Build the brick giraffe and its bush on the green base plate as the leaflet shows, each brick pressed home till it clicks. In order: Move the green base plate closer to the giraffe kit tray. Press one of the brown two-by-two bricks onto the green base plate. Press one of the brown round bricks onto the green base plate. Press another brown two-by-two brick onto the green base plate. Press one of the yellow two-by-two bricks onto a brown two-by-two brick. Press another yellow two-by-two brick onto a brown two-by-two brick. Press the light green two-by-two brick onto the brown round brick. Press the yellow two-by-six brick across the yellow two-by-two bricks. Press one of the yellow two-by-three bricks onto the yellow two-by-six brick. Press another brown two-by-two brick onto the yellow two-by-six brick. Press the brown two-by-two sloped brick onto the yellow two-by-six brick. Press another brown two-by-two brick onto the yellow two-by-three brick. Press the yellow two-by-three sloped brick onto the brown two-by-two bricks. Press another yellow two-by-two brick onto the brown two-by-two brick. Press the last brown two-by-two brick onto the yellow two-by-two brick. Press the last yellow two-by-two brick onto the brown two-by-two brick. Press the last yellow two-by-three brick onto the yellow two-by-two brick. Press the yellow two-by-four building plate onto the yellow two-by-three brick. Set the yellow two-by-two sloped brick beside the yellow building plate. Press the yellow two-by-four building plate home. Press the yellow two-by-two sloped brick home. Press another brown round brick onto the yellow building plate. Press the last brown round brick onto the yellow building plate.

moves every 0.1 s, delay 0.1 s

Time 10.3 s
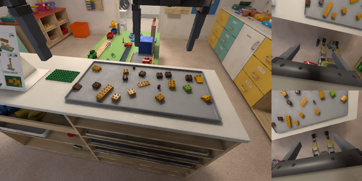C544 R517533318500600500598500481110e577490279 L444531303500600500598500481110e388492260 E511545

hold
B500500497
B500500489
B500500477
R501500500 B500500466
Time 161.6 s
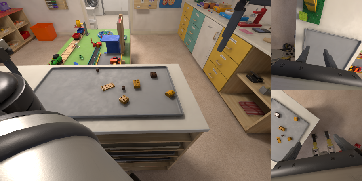C546 R558533300500600500577500436110e592490237 L393574330499600500499500600047e387525257 E540546

L552509519
L551508519e501503535
L551508519e503504538
L551509519e506502541
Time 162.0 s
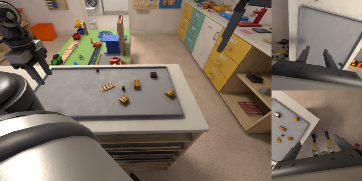C546 R559533300500600500577500436110e592490237 L416578339499600499498501600047e387525271 E540546

L551509519500499500500e509502544
L551509519e511505544
L551509519e516507546
L551509519
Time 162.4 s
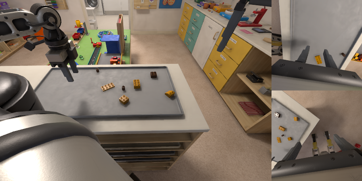C546 R558533300500600500577500436110e592490237 L439582347499600499497501600047e391527290 E540546

L551508519
L550508519501499499500
L551509518
L551509519
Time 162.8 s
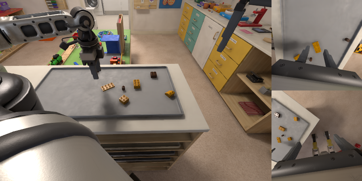C546 R559533300500600500577500436110e592490237 L461586356500600499496501600047e401530311 E540546

L551508519
L551508519
L551509519
L551509518e545505525
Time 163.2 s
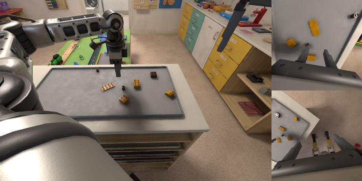C546 R559533300500600500577500436110e592490237 L484589364500600499496501600047e419535327 E540546

L551508518501499500500e549504522
L551508519
L550509519
L549509519
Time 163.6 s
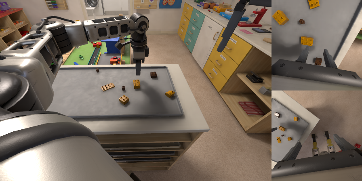C546 R558533300500600500577500436110e592490237 L506594373499600500495500600047e440538337 E540546

L546509518
L534510513
L521511509
L510508505
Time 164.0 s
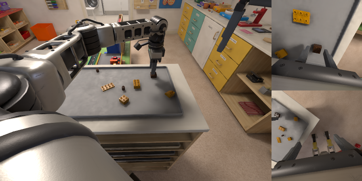C546 R558533300500600500577500436110e592490237 L524598379499600500495500600047e462541340 E540546

hold
hold
hold
hold
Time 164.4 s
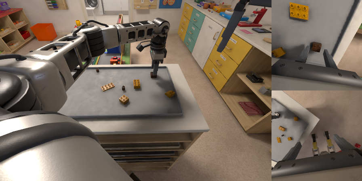C546 R558533300500600500577500436110e592490237 L525599380500600500495500600047e466541340 E540546

L500508500
L500515500
L500517499
L500513499
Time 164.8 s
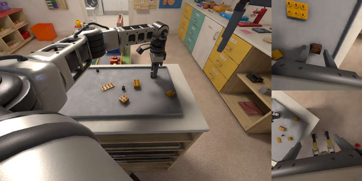C546 R558533300500600500577500436110e592490237 L525603380500600500495500600047e466543340 E540546

L500507500
hold
hold
L500500500500499500460
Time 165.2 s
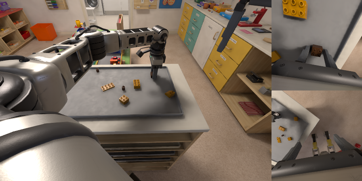C546 R559533300500600500577500436110e592490237 L525606380500600500495500600047e466544339 E540546

L500500500500499500460
L500500500500500500469
hold
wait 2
L500487500
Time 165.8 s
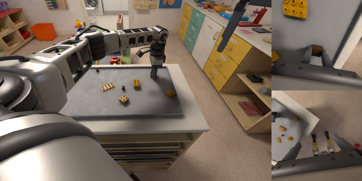C546 R559533300500600500577500436110e592490237 L525606380500600500495500600030e466544339 E540546

L497474499
L483472493
L466477488
L455483484
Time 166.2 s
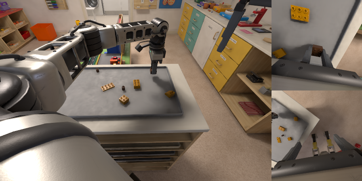C546 R558533300500600500577500436110e592490237 L522598378500600500495499600030e461541340 E540546

L451488482499501500500
L449491481
L448492481
L448492480
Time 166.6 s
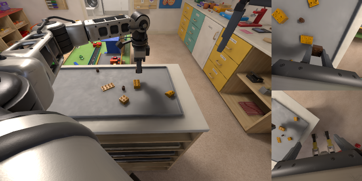C546 R559533300500600500577500436110e592490237 L502591371500600501496499600030e438538337 E540546

L448491481
L448491481
L449491481
L449491481
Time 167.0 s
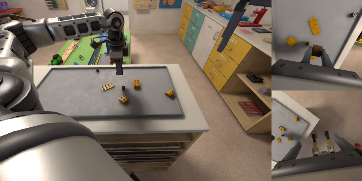C546 R559533300500600500577500436110e592490237 L479587362500600501496499600030e417535326 E540546

L449491481499501500500
L449491482
L449491482e470494458
L450491481
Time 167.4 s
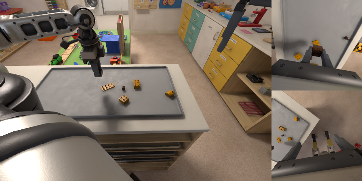C546 R559533300500600500577500436110e592490237 L457583354500600500496500600030e400529309 E540546

L450491481
L449491482500501501500
L449491482
L449491482e489498455
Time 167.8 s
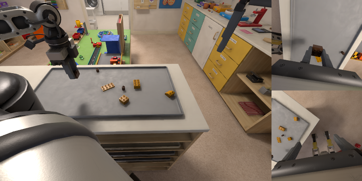C546 R559533300500600500577500436110e592490237 L434579345500600500497500600030e390527288 E540546

L449491481e493499458
L450491481e496498461
L449490482e498500465
L449491482e500501470
